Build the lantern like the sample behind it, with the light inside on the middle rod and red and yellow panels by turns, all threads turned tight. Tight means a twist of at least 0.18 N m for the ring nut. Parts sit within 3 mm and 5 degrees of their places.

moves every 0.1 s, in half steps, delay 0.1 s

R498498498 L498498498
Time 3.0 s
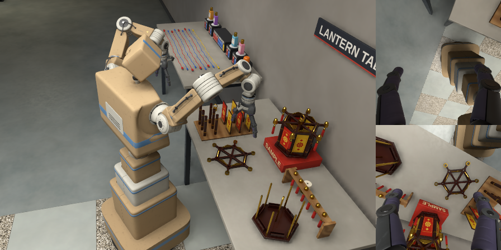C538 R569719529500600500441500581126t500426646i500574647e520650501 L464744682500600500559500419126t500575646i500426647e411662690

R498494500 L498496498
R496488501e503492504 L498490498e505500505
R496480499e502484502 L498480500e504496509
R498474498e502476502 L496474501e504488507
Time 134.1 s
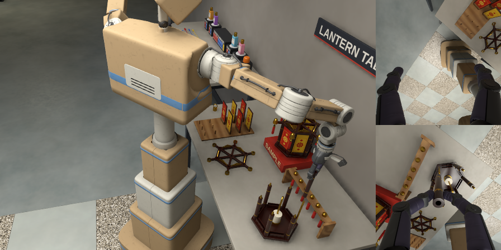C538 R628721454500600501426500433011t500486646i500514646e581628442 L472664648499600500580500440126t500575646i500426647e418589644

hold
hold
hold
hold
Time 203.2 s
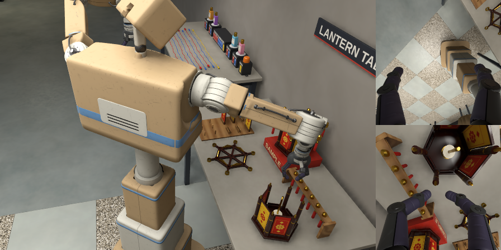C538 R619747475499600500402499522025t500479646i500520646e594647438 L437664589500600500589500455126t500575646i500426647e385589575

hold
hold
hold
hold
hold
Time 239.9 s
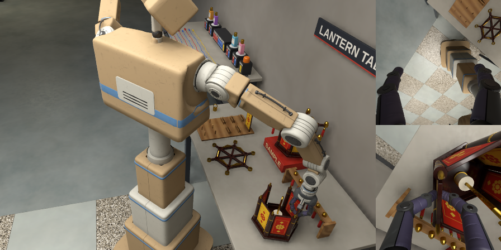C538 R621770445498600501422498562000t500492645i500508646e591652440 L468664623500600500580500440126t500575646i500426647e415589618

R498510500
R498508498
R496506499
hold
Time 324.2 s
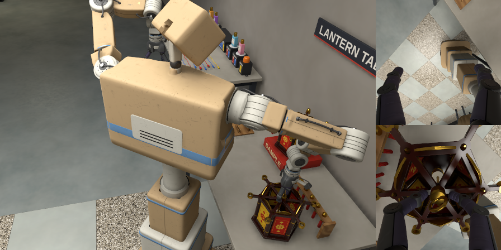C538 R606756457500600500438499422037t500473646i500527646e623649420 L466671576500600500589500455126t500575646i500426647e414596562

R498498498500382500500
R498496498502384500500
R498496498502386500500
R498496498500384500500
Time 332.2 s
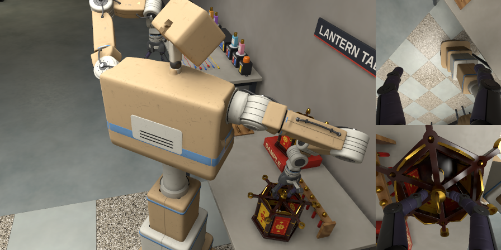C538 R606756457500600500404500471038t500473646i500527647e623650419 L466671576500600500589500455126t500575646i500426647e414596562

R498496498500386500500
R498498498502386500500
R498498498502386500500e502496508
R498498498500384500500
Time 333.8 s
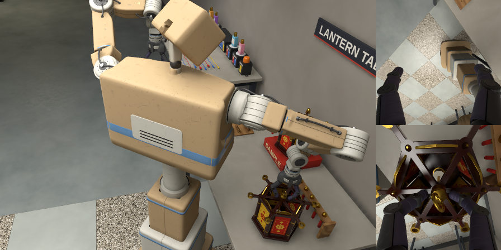C538 R606756457499600500597500476037t500473646i500527647e623649420 L466671576500600500589500455126t500575646i500426647e414596562

Rt500504500i500495500
Rt500504500i500495500
Rt500504501i500498500
Rt500502499i500495498
Rt500511495i500481492
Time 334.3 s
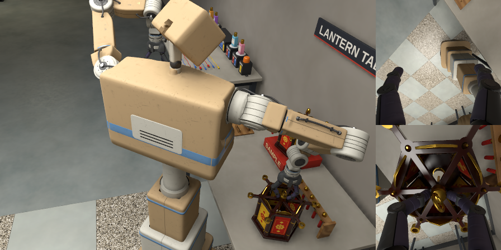C538 R606756457499600500597500476026t500479647i500522647e623649420 L466671576500600500589500455126t500575646i500426647e414596562

Rt500520490i500468484
Rt500525489i500463481
R496494499500502500500t500523489
R496494499500534500500t500523489i500465482
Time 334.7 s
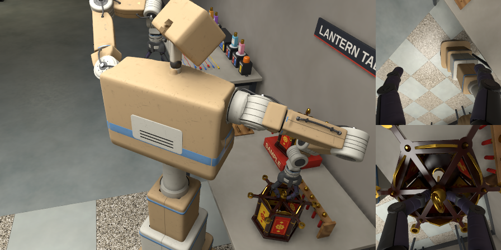C538 R606757457499600500597500476022t500481645i500519646e623649420 L466671576500600500589500455126t500575646i500426647e414596562

R496496499500574500500
R496494499500600500500
R498494498500602500500
R498494498500574500500
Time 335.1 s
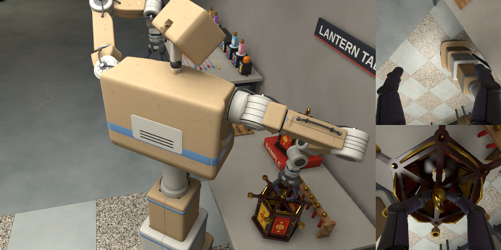C538 R606757457499600500572500431022t500481645i500519646e623649420 L466671576500600500589500455126t500575646i500426647e414596562

hold
R498494498500506498500
hold
R498494498500500500500
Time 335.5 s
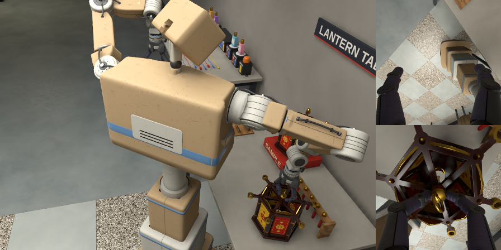C538 R606757457500600500554500416022t500481645i500519646e623649420 L466671576500600500589500455126t500575646i500426647e414596562

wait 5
R496492499
hold
hold
R498492498500544500500
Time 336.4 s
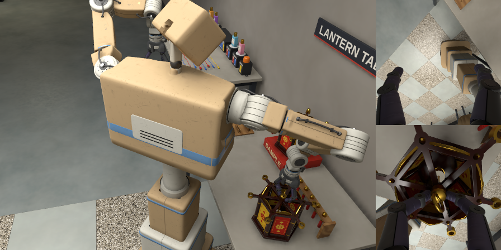C538 R606757457499600500554500416022t500481645i500519646e623649420 L466671576500600500589500455126t500575646i500426647e414596562

R498492498500586500500
R498492498500606500500
R498492498500604498500
R498492498500606498500e503494505
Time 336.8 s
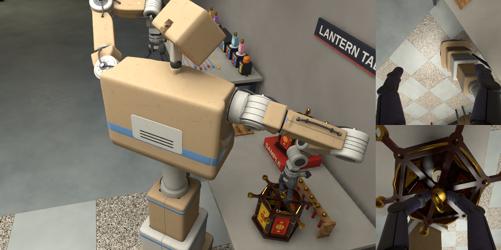C538 R606757457499600500500500400022t500481645i500519646e623650419 L466671576500600500589500455126t500575646i500426647e414596562

R496492499500608500500
R496492499500608500500
R496492499500606500500
R496492501500606500500
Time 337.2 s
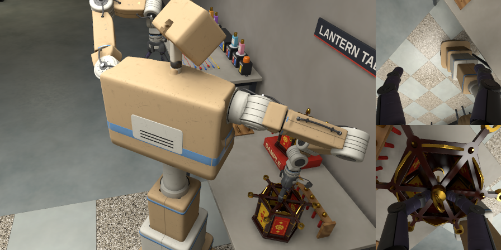C538 R606757457500600500430500428022t500481645i500519646e623649420 L466671576500600500589500455126t500575646i500426647e414596562

R496492501500606500500
R498492500500606500500
R498494500500604500500
R498494498500608500500
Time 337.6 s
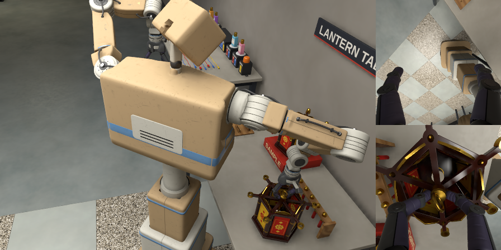C538 R606756457499600500400499495022t500481645i500519646e623649419 L466671576500600500589500455126t500575646i500426647e414596562

R496492499500608500500
R498492500500606498500
R498492500500606500500
R498492500500608500500
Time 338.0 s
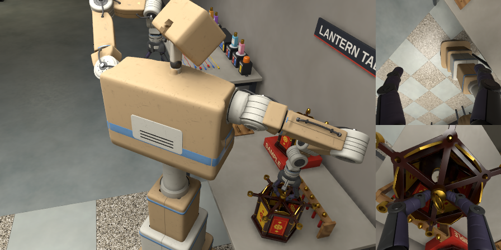C538 R606757457500600500424500565022t500481645i500519646e623650419 L466671576500600500589500455126t500575646i500426647e414596562

R498492498500602500500
R497494496498576500500
R497494496500550500500
R498494498500538500500
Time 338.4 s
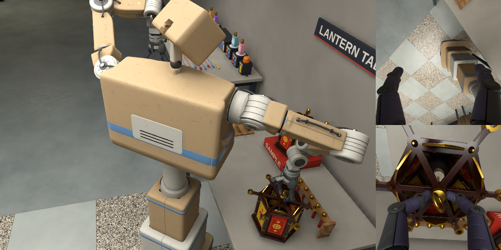C538 R606757457499600500477500597022t500481645i500519646e622650419 L466671576500600500589500455126t500575646i500426647e414596562

R498494498500534500500
R498494498500534500500
R498494498500534498500
R498494500500534498500
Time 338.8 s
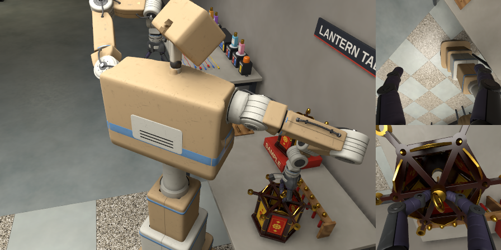C538 R606757457499600500502500600022t500481645i500519646e622650419 L466671576500600500589500455126t500575646i500426647e414596562

R498494500500534500500
R498494500500534500500
R498494500500532500500
R498494500500532500500
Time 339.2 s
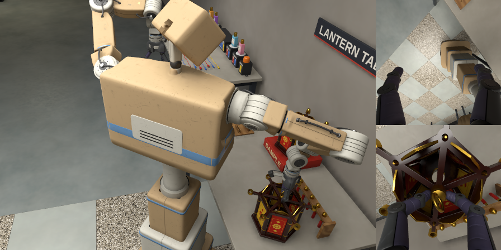C538 R606757457500600500526500596022t500481645i500519646e622650419 L466671576500600500589500455126t500575646i500426647e414596562

R498494500500534500500
R498494498500534500500
R498494498500534500500
R498494498500534500500
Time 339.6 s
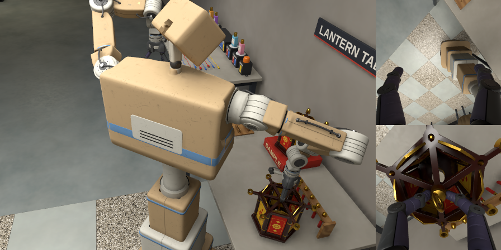C538 R606757457500600500548500587022t500481645i500519646e622651419 L466671576500600500589500455126t500575646i500426647e414596562

R498494498500534500500
R498494498500534500500e502496510
R498494498500532500500
R498494500500520500500
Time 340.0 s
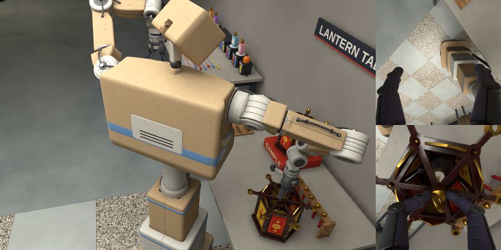C538 R606757457500600500568500573022t500481645i500519646e622650419 L466671576500600500589500455126t500575646i500426647e414596562

hold
hold
hold
hold
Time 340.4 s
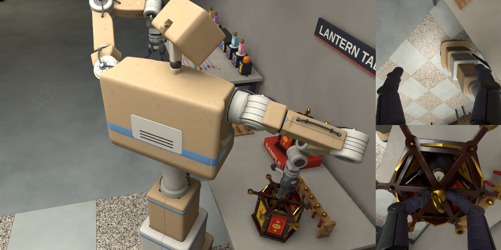C538 R606757457499600500572500569022t500480645i500519646e623650419 L466671576500600500589500455126t500575646i500426647e414596562

hold
hold
hold
hold
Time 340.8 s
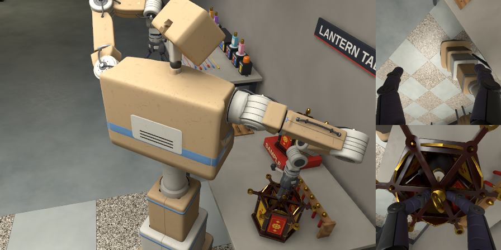C538 R606757457499600500572500569022t500480645i500519646e623650419 L466671576500600500589500455126t500575646i500426647e414596562

hold
hold
hold
hold
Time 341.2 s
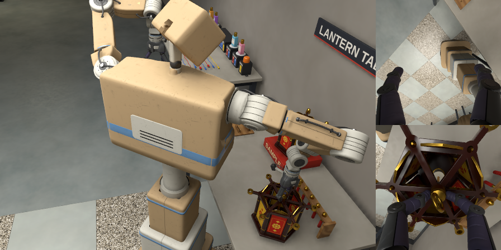C538 R606757457499600500572500569022t500480645i500519646e623650419 L466671576500600500589500455126t500575646i500426647e414596562

hold
hold
hold
hold
hold
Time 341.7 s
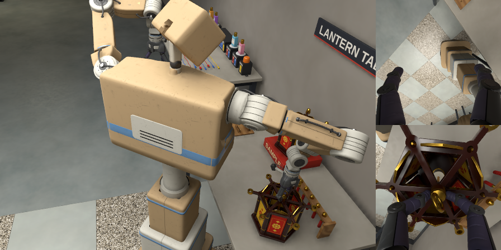C538 R606757457499600500572500569022t500480645i500519646e623650419 L466671576500600500589500455126t500575646i500426647e414596562

Rt500513495i500481493
Rt500499500i500499500
Rt500498500i500502500
Rt500497500i500504500
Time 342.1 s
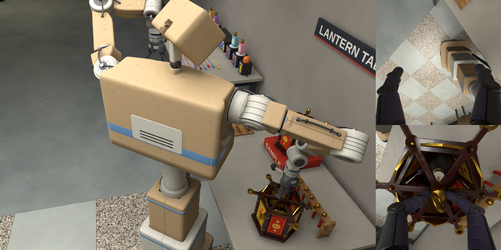C538 R606757457500600500572500569024t500479645i500519646e623650419 L466671576500600500589500455126t500575646i500426647e414596562

Rt500496500i500507500
R497496496t500495500
hold
Rt500499500
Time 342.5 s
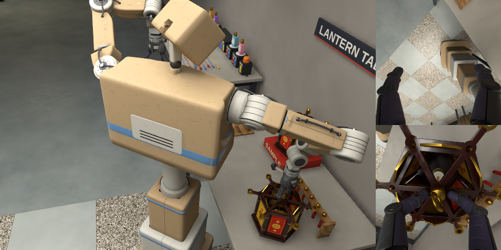C538 R606756457500600500572500569035t500474646i500525647e623650419 L466671576500600500589500455126t500575646i500426647e414596562

R496498499500492500500
R496496499500478500500
R496494499500464500500
R498496498500454498500
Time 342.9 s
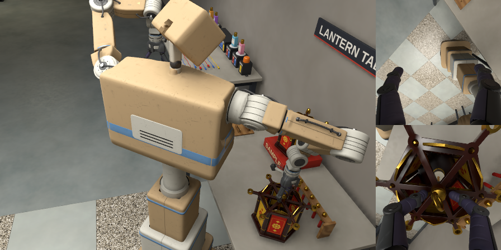C538 R606756457499600500567500574038t500473646i500527647e623650419 L466671576500600500589500455126t500575646i500426647e414596562

R498496498500438498500
R497498496500424500500
R498496498500414500500
R498498498500410500500
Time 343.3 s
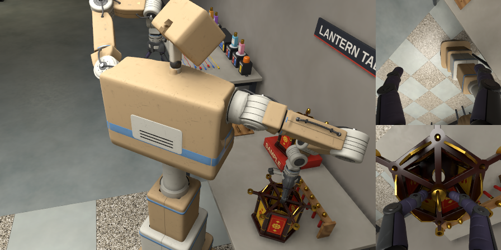C538 R606756457500600500531500595037t500473646i500527647e623650419 L466671576500600500589500455126t500575646i500426647e414596562

R496498501500410500500
R496498499500410500500
R498496498500428500500
R498496498500464500500
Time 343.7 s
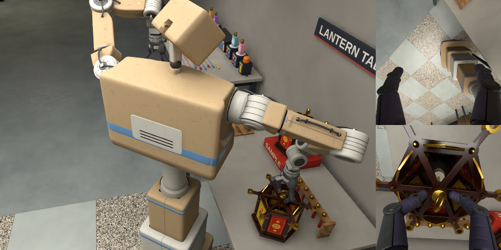C538 R606756457500600500466500594037t500473646i500527647e623650419 L466671576500600500589500455126t500575646i500426647e414596562

hold
hold
Rt500504501i500495500
hold
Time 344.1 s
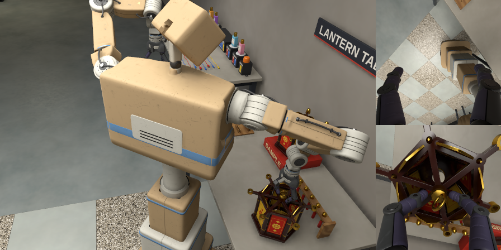C538 R606756457500600500452500588037t500473646i500527647e623650419 L466671576500600500589500455126t500575646i500426647e414596562

Rt500504500i500495500
Rt500506500i500495500
Rt500506500i500499500
Rt500505500
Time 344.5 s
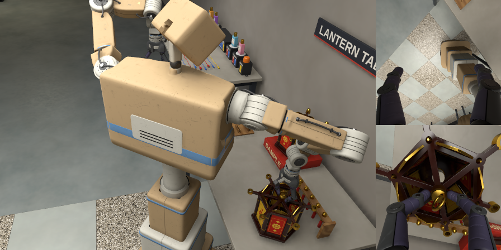C538 R606756457500600500452500588028t500478646i500523647e623650419 L466671576500600500589500455126t500575646i500426647e414596562

Rt500508496i500485495
Rt500517492i500471488
Rt500524488i500461480
Ri500463481
R500496498500508500500t500525488
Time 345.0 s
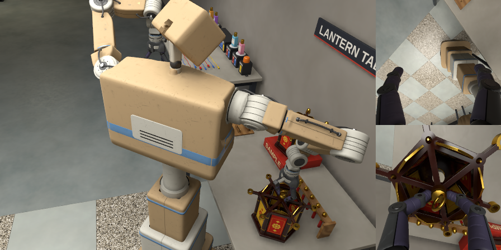C538 R606756457500600500452500588023t500481646i500520646e623650419 L466671576500600500589500455126t500575646i500426647e414596562

R500498498500520500500
R498498498500530500500
R498498498500534498500
R498498498500536498500
